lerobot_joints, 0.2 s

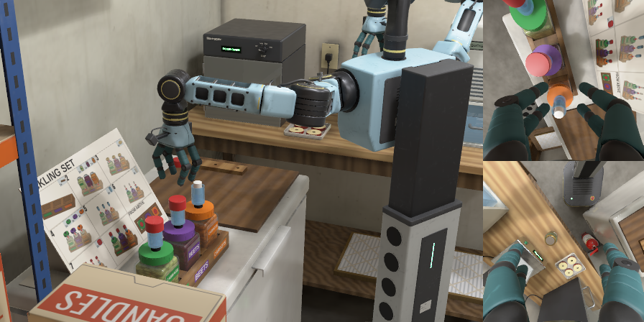R joints -8 133 37 119 -41 88 136, 347 -218 359, 0 0 -100, 0 100 0, 112, tips 19 -66 131, 19 66 131, -19 66 131, -19 -66 131. L joints 74 139 -73 91 -79 95 -28, 81 677 248, -1 2 -100, 96 30 0, 43, tips 19 30 131, 19 -29 131, -19 -29 131, -19 29 131. Torso joints 735. Base. Camera -1202 1355 905, 76 -51 -40, -56 -83 0
{"right_j1.pos": -7.9, "right_j2.pos": 133.2, "right_j3.pos": 37.4, "right_j4.pos": 118.6, "right_j5.pos": -41.1, "right_j6.pos": 87.9, "right_j7.pos": 135.6, "right_grip.pos": 100, "right_thumb_x.pos": 18.6, "right_thumb_y.pos": -65.9, "right_thumb_z.pos": 131.2, "right_index_x.pos": 18.6, "right_index_y.pos": 65.7, "right_index_z.pos": 131.2, "right_middle_x.pos": -18.6, "right_middle_y.pos": 65.7, "right_middle_z.pos": 131.2, "right_ring_x.pos": -18.6, "right_ring_y.pos": -65.7, "right_ring_z.pos": 131.2, "left_j1.pos": 74.2, "left_j2.pos": 138.7, "left_j3.pos": -73.2, "left_j4.pos": 91.1, "left_j5.pos": -79.4, "left_j6.pos": 95.3, "left_j7.pos": -28.3, "left_grip.pos": 38, "left_thumb_x.pos": 18.9, "left_thumb_y.pos": 29.8, "left_thumb_z.pos": 130.9, "left_index_x.pos": 18.6, "left_index_y.pos": -29.4, "left_index_z.pos": 130.9, "left_middle_x.pos": -18.6, "left_middle_y.pos": -29.4, "left_middle_z.pos": 131.1, "left_ring_x.pos": -18.6, "left_ring_y.pos": 29.4, "left_ring_z.pos": 131.0, "t1.pos": 734.9, "forward.pos": 0.0, "left.pos": 0.0, "turn_left.pos": 0.0}

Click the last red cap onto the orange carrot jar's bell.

{"right_j1.pos": -7.9, "right_j2.pos": 133.2, "right_j3.pos": 37.4, "right_j4.pos": 118.6, "right_j5.pos": -41.1, "right_j6.pos": 87.9, "right_j7.pos": 135.6, "right_grip.pos": 100, "right_thumb_x.pos": 18.6, "right_thumb_y.pos": -65.8, "right_thumb_z.pos": 131.2, "right_index_x.pos": 18.6, "right_index_y.pos": 65.7, "right_index_z.pos": 131.2, "right_middle_x.pos": -18.6, "right_middle_y.pos": 65.7, "right_middle_z.pos": 131.2, "right_ring_x.pos": -18.6, "right_ring_y.pos": -65.7, "right_ring_z.pos": 131.2, "left_j1.pos": 73.8, "left_j2.pos": 134.1, "left_j3.pos": -70.8, "left_j4.pos": 100.7, "left_j5.pos": -79.3, "left_j6.pos": 94.4, "left_j7.pos": -21.4, "left_grip.pos": 39, "left_thumb_x.pos": 18.8, "left_thumb_y.pos": 29.4, "left_thumb_z.pos": 130.9, "left_index_x.pos": 18.6, "left_index_y.pos": -29.7, "left_index_z.pos": 131.0, "left_middle_x.pos": -18.6, "left_middle_y.pos": -29.3, "left_middle_z.pos": 131.0, "left_ring_x.pos": -18.6, "left_ring_y.pos": 29.6, "left_ring_z.pos": 130.9, "t1.pos": 735.0, "forward.pos": 0.0, "left.pos": 0.1, "turn_left.pos": 0.0}
